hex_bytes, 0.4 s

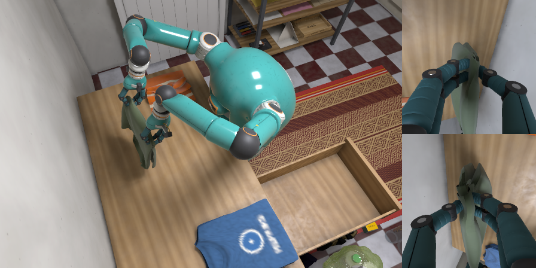R -311 984 729, -32 93 -19, 81 38 44, 7, tips 0 -16 144, 12 7 147, -12 9 146. L -208 991 555, -32 93 -18, -81 -37 -45, 6, tips 0 18 146, 12 -5 146, -12 -5 147. Base. Camera 2103, -2 86 50, 100 2 0

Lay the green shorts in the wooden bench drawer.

800800800800800800FFF800800800800800800800800800800800800800800800FFB8008008008008008008008008007C086C941
